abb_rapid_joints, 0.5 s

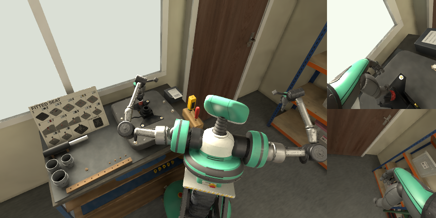R joints 76 85 -21 115 -105 95 -153, 497 -419 1006, 2 -14 -99, 99 -13 4, 55, tips 15 12 125, 21 82 126, 4 82 126, -13 83 122, -28 85 109. L joints 138 101 -92 107 73 -85 29, 474 540 947, 0 1 -100, -90 -43 -1, 40, tips 19 -22 124, 24 -77 126, 7 -77 125, -10 -40 65, -21 -40 58. Torso joints 106. Base. Camera -609 165 1914, 70 14 -71, 21 -98 2
T_ROB_R: MoveAbsJ [76.5,85.2,-21.2,114.6,-104.9,94.9,-152.8], vmax, fine, tool0;
T_ROB_R: g_MoveTo 55.3;
T_ROB_R: Set_thumb [14.9,11.9,124.6];
T_ROB_R: Set_index [20.9,82.3,125.6];
T_ROB_R: Set_middle [3.8,82.1,125.7];
T_ROB_R: Set_ring [-12.5,82.6,121.6];
T_ROB_R: Set_little [-27.7,84.7,109.4];
T_ROB_L: MoveAbsJ [137.9,100.7,-91.7,107.0,73.4,-84.9,28.6], vmax, fine, tool0;
T_ROB_L: g_MoveTo 39.7;
T_ROB_L: Set_thumb [18.8,-22.3,123.9];
T_ROB_L: Set_index [23.6,-76.9,125.6];
T_ROB_L: Set_middle [6.6,-77.0,125.4];
T_ROB_L: Set_ring [-9.8,-40.3,65.2];
T_ROB_L: Set_little [-21.5,-39.6,58.4];
Set_torso [106.4];
Set_base [0.0,0.0,0.0];

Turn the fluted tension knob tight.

T_ROB_R: MoveAbsJ [76.6,85.1,-21.2,114.7,-105.0,95.1,-152.7], vmax, fine, tool0;
T_ROB_R: g_MoveTo 55.6;
T_ROB_R: Set_thumb [15.0,11.7,124.6];
T_ROB_R: Set_index [20.8,82.5,125.6];
T_ROB_R: Set_middle [3.8,82.3,125.7];
T_ROB_R: Set_ring [-12.5,82.8,121.6];
T_ROB_R: Set_little [-27.6,84.7,109.4];
T_ROB_L: MoveAbsJ [141.1,106.6,-91.6,110.9,73.8,-87.5,25.8], vmax, fine, tool0;
T_ROB_L: g_MoveTo 41.1;
T_ROB_L: Set_thumb [16.6,-17.2,124.4];
T_ROB_L: Set_index [23.6,-71.9,125.6];
T_ROB_L: Set_middle [6.6,-72.0,125.4];
T_ROB_L: Set_ring [-9.9,-40.3,66.2];
T_ROB_L: Set_little [-21.5,-38.6,59.4];
Set_base [0.0,0.1,0.0];
